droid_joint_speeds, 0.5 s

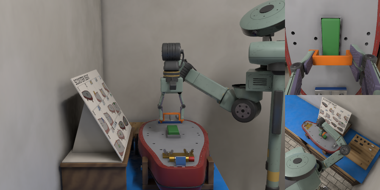R joints 11 116 -67 107 -58 102 -6, 483 313 192, 0 0 -100, 93 36 0, 67. Torso joints 556. Base. Camera 137 1432 451, 38 -91 -15, -92 -38 -2

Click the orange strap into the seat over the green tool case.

[-0.08, -0.01, -0.05, 0.02, -0.03, -0.05, 0.06, 0.55, 0.002, 0.000, 0.000, 0.000]
